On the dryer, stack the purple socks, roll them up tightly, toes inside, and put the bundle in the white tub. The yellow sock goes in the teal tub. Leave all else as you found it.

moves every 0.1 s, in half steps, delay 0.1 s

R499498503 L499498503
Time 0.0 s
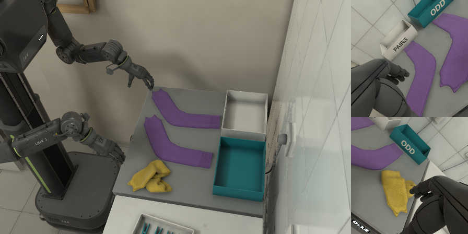C548 R423755435500600500598500478081t513490603i518589604m503590605r489590602l476588586e328719416 L445752522500600500402500521081t513510603i518411604m503410605r489410602l476412586e364733568

B503496503
B509487510
R499500498 L499500498 B518476519
B527465528
B533457534
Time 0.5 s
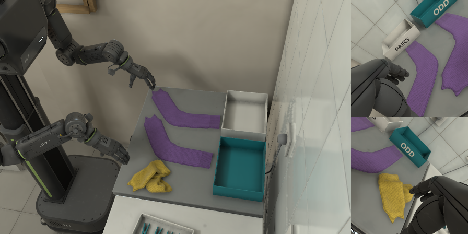C548 R431754431500600500599500483081t513490603i518589604m503590605r489590602l476588586e339719406 L449752519500600499401500516081t513510603i518411604m503410605r489410602l476412586e366733559

B536454537
B535454536
B532458534
B527465528
B520475520
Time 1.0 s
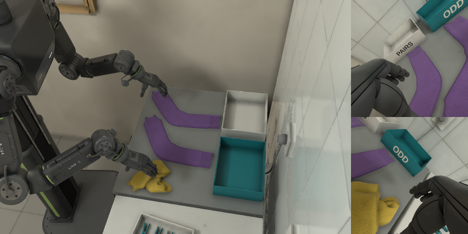C548 R454755418500600500600500495081t513490603i518589604m503590605r489590602l476588586e361719386 L461752508500600500400500504081t513510603i518411604m503410605r489410602l476412586e372733541

B510487511
hold
hold
hold
hold
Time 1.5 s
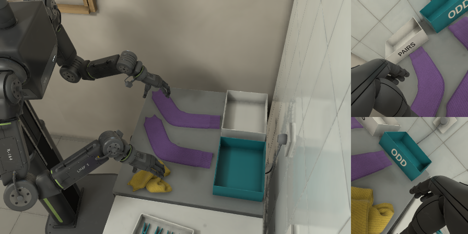C548 R458754417500600500600500498081t513490603i518589604m503590605r489590602l476588586e370719380 L463752508500600500400500502081t513510603i518411604m503410605r489410602l476412586e374733535

hold
hold
hold
hold
hold
